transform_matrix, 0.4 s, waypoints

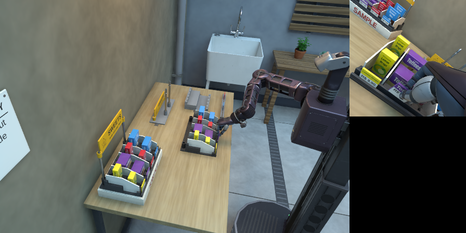R 469 33 71, 12 14 -98, 96 24 15, 0, tips 12 34 105, 13 46 106, 5 37 57, -8 33 52, -17 32 48. Base. Camera 228 1135 965, 35 -73 -58, -89 -45 4
matrix: -0.257 0.959 0.120 0.469 0.961 0.240 0.141 0.033 0.107 0.151 -0.983 0.071; gripper: 0.000; thumb: 0.012 0.034 0.105; index: 0.013 0.046 0.106; middle: 0.005 0.037 0.057; ring: -0.008 0.033 0.052; little: -0.017 0.032 0.048
base: 0.000 0.000 0.000

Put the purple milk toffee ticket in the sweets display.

matrix: -0.259 0.958 0.121 0.469 0.960 0.241 0.143 0.032 0.108 0.153 -0.982 0.069; thumb: 0.014 0.043 0.103; index: 0.015 0.037 0.103; ring: -0.008 0.034 0.051; little: -0.016 0.032 0.048
